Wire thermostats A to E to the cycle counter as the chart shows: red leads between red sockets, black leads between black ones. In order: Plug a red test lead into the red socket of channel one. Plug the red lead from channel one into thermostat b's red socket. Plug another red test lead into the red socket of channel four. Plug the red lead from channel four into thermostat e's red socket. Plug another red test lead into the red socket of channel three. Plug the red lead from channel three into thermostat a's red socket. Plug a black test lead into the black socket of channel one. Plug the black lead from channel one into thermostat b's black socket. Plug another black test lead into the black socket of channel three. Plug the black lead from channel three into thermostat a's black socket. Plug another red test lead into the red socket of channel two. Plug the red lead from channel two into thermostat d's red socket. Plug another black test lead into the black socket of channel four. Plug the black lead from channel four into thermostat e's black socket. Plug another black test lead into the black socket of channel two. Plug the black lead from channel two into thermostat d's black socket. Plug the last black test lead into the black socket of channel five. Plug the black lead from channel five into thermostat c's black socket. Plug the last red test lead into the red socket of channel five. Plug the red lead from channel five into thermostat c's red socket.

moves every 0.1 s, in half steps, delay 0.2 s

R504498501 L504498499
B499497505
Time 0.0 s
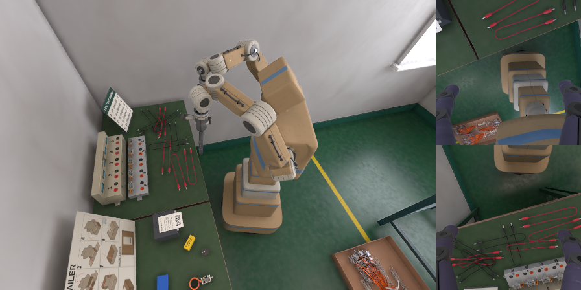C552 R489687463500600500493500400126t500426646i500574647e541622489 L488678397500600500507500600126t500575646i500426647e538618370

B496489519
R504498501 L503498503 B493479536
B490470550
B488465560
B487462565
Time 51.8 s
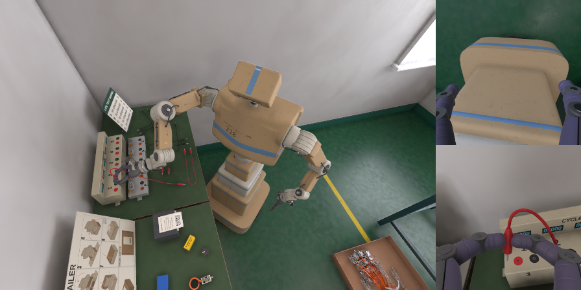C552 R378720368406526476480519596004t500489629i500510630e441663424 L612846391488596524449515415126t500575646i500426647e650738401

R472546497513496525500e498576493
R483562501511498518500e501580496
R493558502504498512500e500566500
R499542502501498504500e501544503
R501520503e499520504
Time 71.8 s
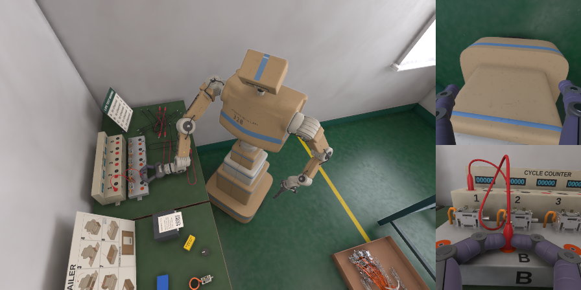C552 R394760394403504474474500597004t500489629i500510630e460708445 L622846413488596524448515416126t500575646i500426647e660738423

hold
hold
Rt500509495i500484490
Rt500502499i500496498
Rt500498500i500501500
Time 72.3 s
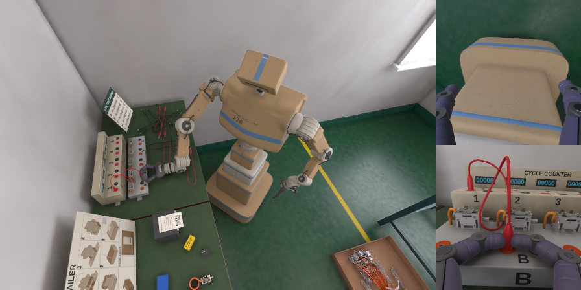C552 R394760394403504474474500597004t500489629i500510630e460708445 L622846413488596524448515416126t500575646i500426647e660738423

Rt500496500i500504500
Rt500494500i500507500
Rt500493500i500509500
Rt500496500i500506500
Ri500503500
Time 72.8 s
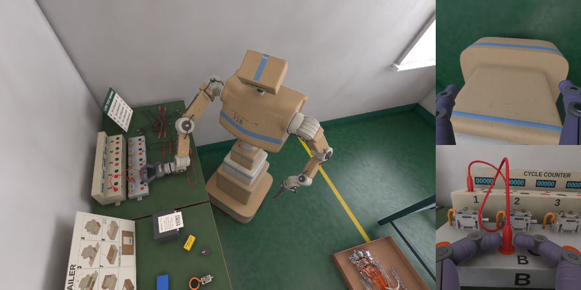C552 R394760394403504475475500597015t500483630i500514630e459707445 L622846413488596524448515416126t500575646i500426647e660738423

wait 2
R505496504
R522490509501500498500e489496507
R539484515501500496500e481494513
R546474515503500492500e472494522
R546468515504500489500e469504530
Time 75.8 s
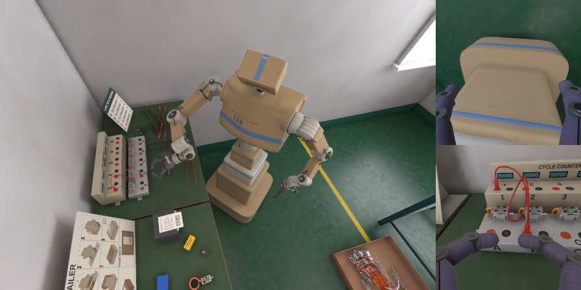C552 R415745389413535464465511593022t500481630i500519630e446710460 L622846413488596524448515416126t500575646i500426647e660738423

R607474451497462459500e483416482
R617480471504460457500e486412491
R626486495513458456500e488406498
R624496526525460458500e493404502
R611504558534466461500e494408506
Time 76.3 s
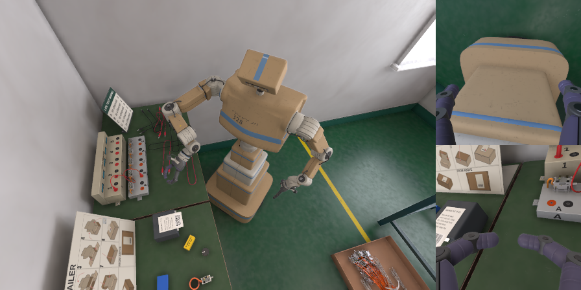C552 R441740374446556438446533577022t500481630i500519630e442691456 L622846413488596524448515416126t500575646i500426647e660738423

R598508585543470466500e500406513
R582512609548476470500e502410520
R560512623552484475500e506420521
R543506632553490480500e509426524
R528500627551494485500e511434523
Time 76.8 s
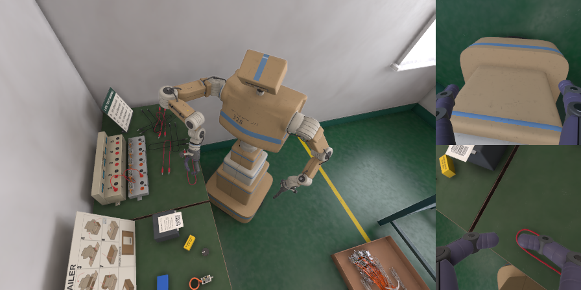C552 R471742391486586450435530570022t500481630i500519630e442666458 L622846413488596524448515416126t500575646i500426647e660738423

R516496617546498490500e512446521
R510492602540500494500e509456518
R505492580531502495500e508468513
R505492556522502497500e508478509
R503494530513502498500e503490503
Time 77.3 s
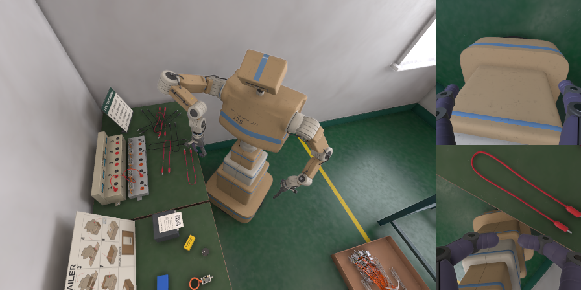C552 R478743423498599489434507575022t500481630i500519630e444650464 L622846413488596524448515416126t500575646i500426647e660738423

R501496511e500498500
hold
R499500502
hold
hold
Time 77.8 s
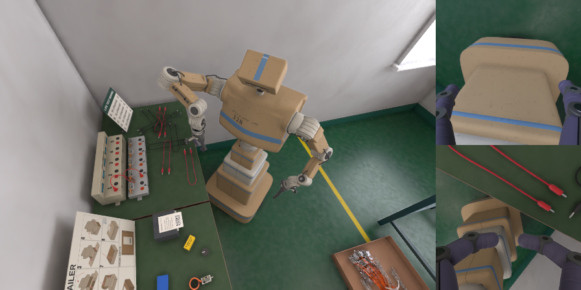C552 R479742431500600500435500576022t500481630i500519630e445647465 L622846413488596524448515416126t500575646i500426647e660738423

R494502504500490500500
R485506508500482500500
R477512511500474500500
R472514514500466500500
R470512513502464501500
R468512513502464501500
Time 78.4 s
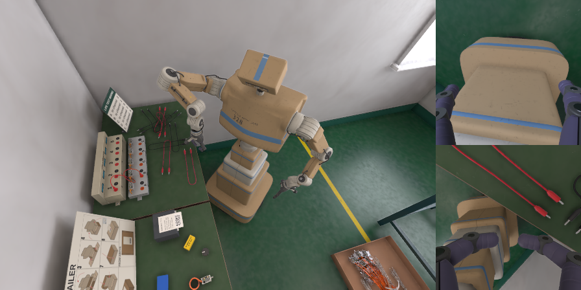C552 R476744432500600501426500568022t500481630i500519630e443649467 L622846413488596524448515416126t500575646i500426647e660738423

R470510513502464501500
R470508515500464500500
R470508513500464500500e489502520
R470510513503462499500
R470508513503462499500
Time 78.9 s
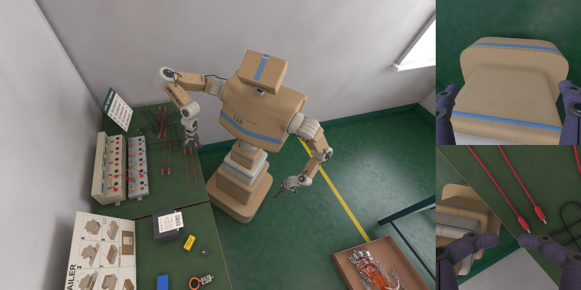C552 R468748436500600502408499539022t500481630i500519630e439651472 L622846413488596524448515416126t500575646i500426647e660738423

R468510515502464501500
R468512515502464501500
R470516513502464501500
R475520511500468500500e485528514
R478524510501472498500e487532508
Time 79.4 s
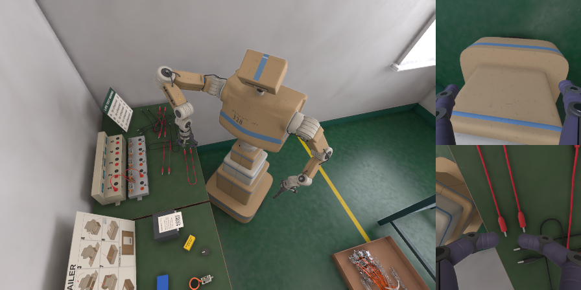C552 R459751439499600504400499505022t500481630i500519630e437653476 L622846413488596524448515416126t500575646i500426647e660738423

R485526508501480498500e491524503
R492524506500486500500
R497514503
hold
R502498501
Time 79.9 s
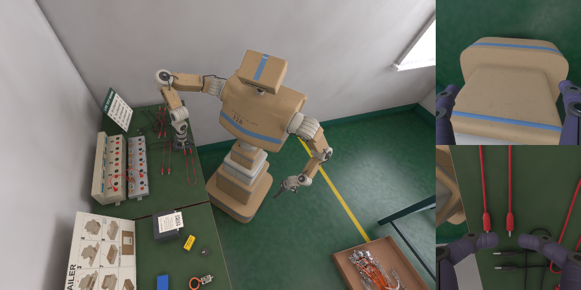C552 R454758441499600505402500482022t500481630i500519630e434660478 L622846413488596524448515416126t500575646i500426647e660738423

hold
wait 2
R495520503500498500500
R491540501500494500500
R493544502
R497536501
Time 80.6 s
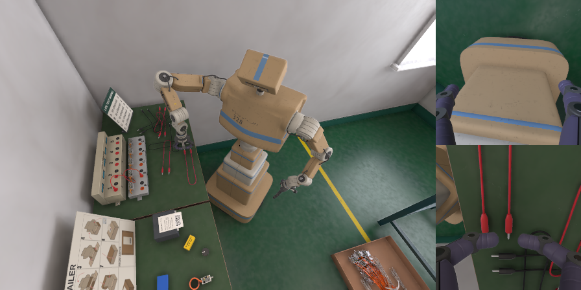C552 R453761441499600505402500481022t500481630i500519630e433661478 L622846413488596524448515416126t500575646i500426647e660738423

R502524501
R499516502e500520494
R496510501e494520504
R490506499e496518505
R491506501t500500501e500512500
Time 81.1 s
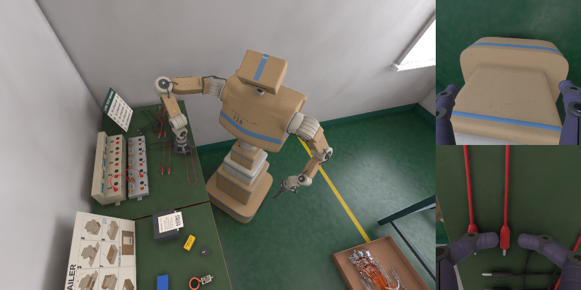C552 R452770441499600505402500479022t500481630i500519630e433668475 L622846413488596524448515416126t500575646i500426647e660738423

R497508501e498508499
hold
R501504503
Ri500500501
hold
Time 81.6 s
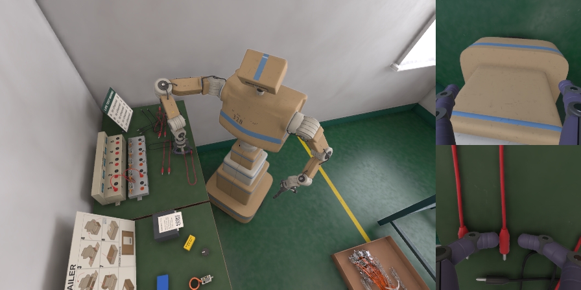C552 R451772441500600505402501479021t500481630i500519630e432670476 L622846413488596524448515416126t500575646i500426647e660738423

Rt500504501i500496501
R501502503
R501504503i500495500
Rt500503500i500495500
R499504502
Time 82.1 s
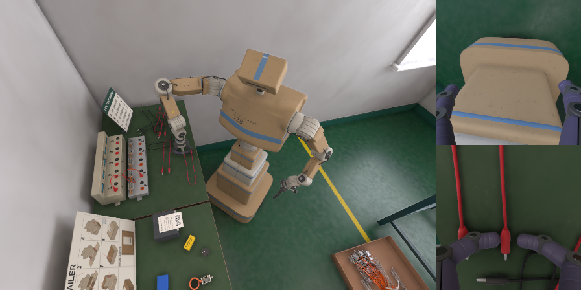C552 R451771441499600505402500479017t500483630i500517630e432670476 L622846413488596524448515416126t500575646i500426647e660738423

Ri500496501
Rt500503501i500496501
Ri500496501
R501502503t500501501i500496501
R501496503t500500499i500498499
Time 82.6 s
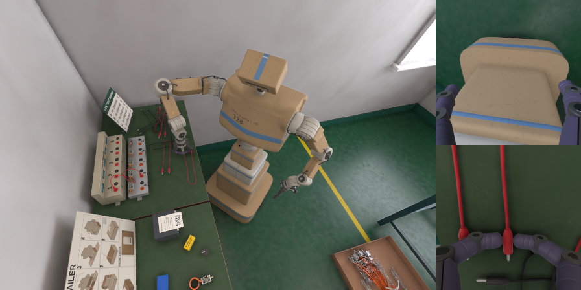C552 R451772440499600505402500479011t500486629i500513630e432671476 L622846413488596524448515416126t500575646i500426647e660738423

R499484502t500502498i500495497
R495462503499502502500t500504497i500493495
R493446502i500494496
R496460501t500505498i500493497
Ri500494498
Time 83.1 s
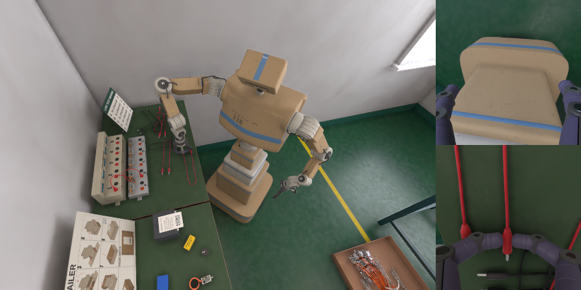C552 R450768441499600504402500480008t500487629i500510629e432668478 L622846413488596524448515416126t500575646i500426647e660738423

hold
Ri500493497
R497494501t500506497i500490495
R487478500499502504500t500511494i500483490
R472458497498506506500t500515491i500478485
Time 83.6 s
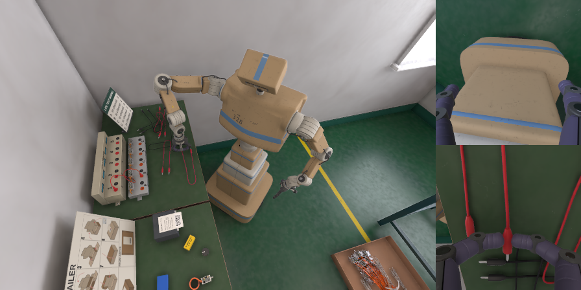C552 R449763440498600504402499480007t500487629i500510630e432665479 L622846413488596524448515416126t500575646i500426647e660738423

R449442494497510509500
R432436490496512513500i500478484
R420436488494516517500t500514491i500477484
R415440489493520521500
R417446489491522522500
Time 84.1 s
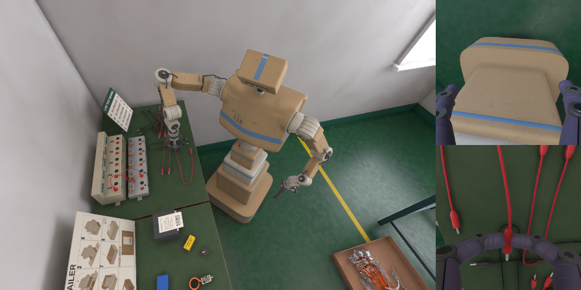C552 R439752439492600502401492487004t500489629i500510630e432659483 L622846413488596524448515416126t500575646i500426647e660738423

R415448489487524525500
R421456491485524527500
R427462491485524527500
R435470491484524524500e504492499
R438472490483524526500
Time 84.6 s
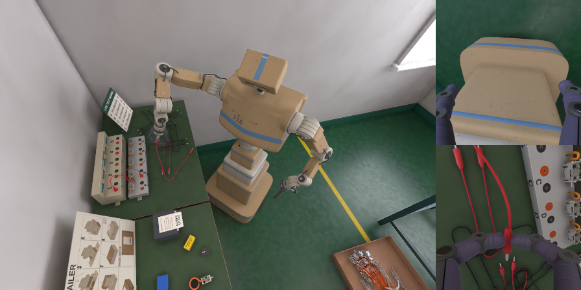C552 R415738435472596496404472509004t500489629i500509630e433654488 L622846413488596524448515416126t500575646i500426647e660738423

R442474491481522525500
R446476493479522525500
R447480493477522524500
R449482494478520522500
R449484494478520522500
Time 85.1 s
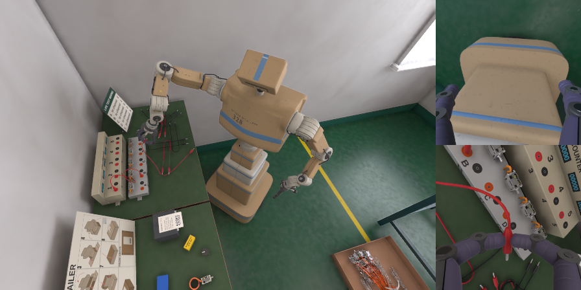C552 R398731432450586490417456535004t500489629i500509630e433654489 L622846413488596524448515416126t500575646i500426647e660738423

R454486493475520523500
R456486494475518523500
R456486494473518523500
R458490494474516521500e490530511
R458490494472516522500e487540513
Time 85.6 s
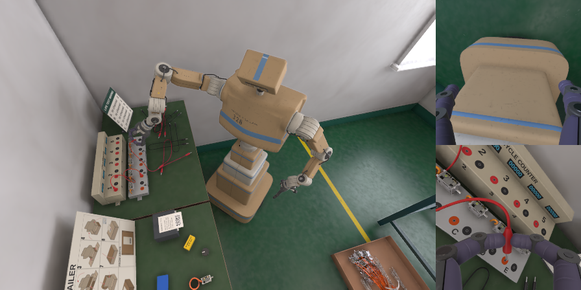C552 R383727430431571484436451559004t500489629i500509630e432657490 L622846413488596524448515416126t500575646i500426647e660738423

R459492497472514522500e487540513
R460492495470514522500
R461494496470512520500
R462498494470510520500
R464500494468508521500e491534514
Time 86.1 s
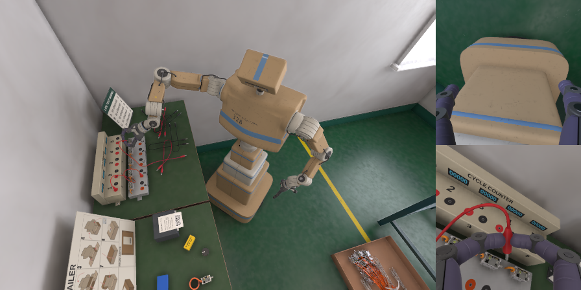C552 R371725428417551480455459579004t500489629i500509630e429665492 L622846413488596524448515416126t500575646i500426647e660738423

R465502497468508521500e493536515
R467506498468508519500
R470510496468506521500
R472518495468504521500e501528484
R476530496468502519500e501534471
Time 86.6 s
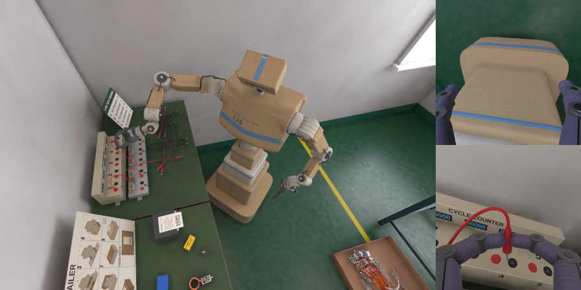C552 R360725427407529477470477592004t500489629i500509630e428673494 L622846414488596524449515416126t500575646i500426647e660738423

R484544497473500517500e504544461
R491554497479500514500e507556458
R496548499484500510500e508554469
R502536501e506540481
R504520501e504522493
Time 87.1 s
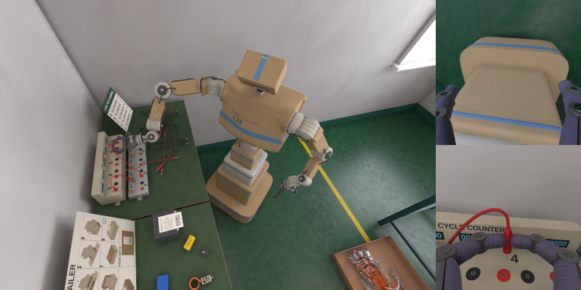C552 R354735426403508475475497597004t500489629i500509630e429684487 L622846413488596524448515416126t500575646i500426647e660738423

R504502499500498500500e501508498
R502496501
hold
hold
hold
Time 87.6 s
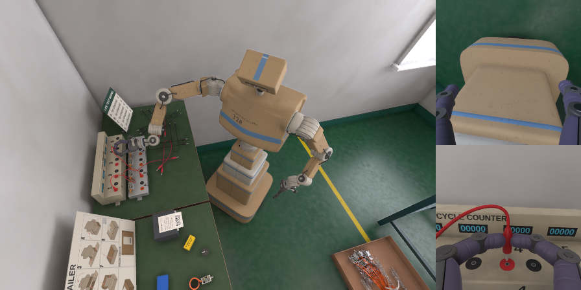C552 R354740425404505474474500597004t500489629i500509630e429689485 L622846413488596524448515416126t500575646i500426647e660738423

hold
R504500501499500504500
R506504502497500508500
R504506501
R499504502
R498504499
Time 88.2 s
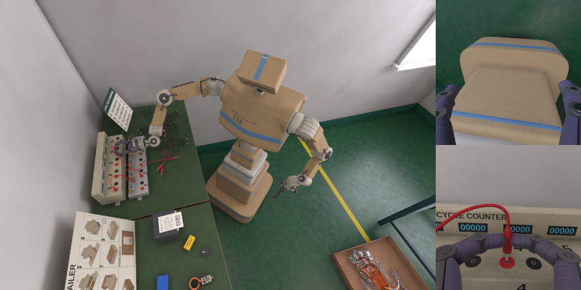C552 R354742426403502474474500597004t500489629i500509630e430691483 L622846413488596524448515416126t500575646i500426647e660738423

R500504500
R502504501
R502502501t500514491i500477482
hold
hold
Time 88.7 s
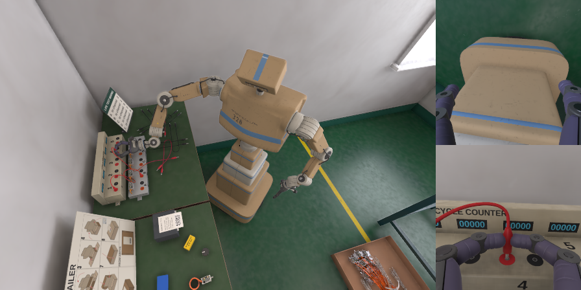C552 R354743425403502474474500597004t500489629i500509630e430693482 L622846413488596524448515416126t500575646i500426647e660738423

hold
R503506503
R503514503
R504516501
R502514501
R502516501e504522499
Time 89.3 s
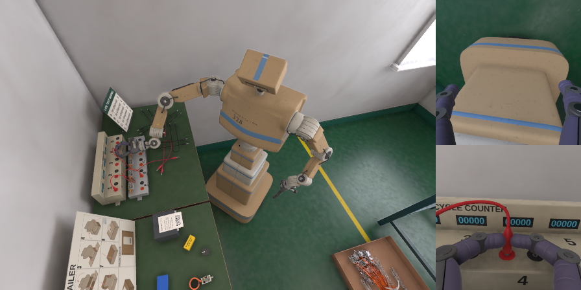C552 R354745426403502474474500597004t500489629i500509630e431694482 L622846413488596524448515416126t500575646i500426647e660738423

R502514501e504522501
R502516501
R502518501
hold
hold
